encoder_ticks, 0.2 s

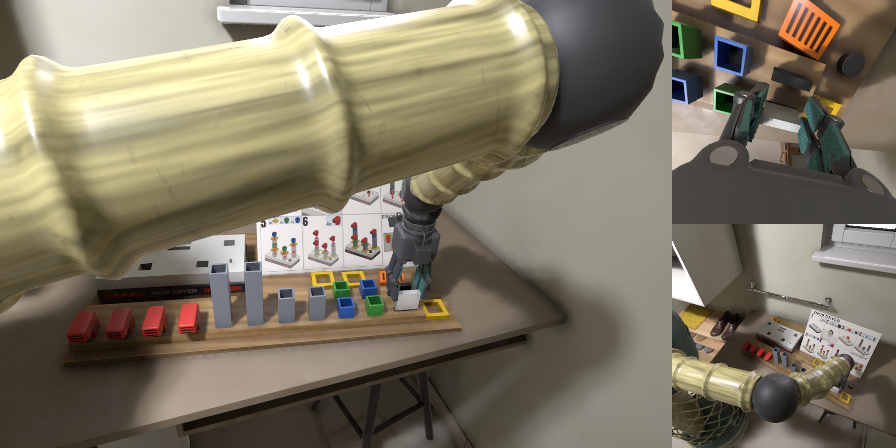R joints 111 51 33 84 -69 -52 -10, 783 -518 81, 1 0 -100, 48 -88 0, 49. Torso joints 713. Camera 72 -561 633, 83 24 -51, 32 -95 6
3310,2625,2418,3003,1269,1458,1936,49,713

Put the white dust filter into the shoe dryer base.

3349,2629,2411,3023,1272,1433,1943,43,713
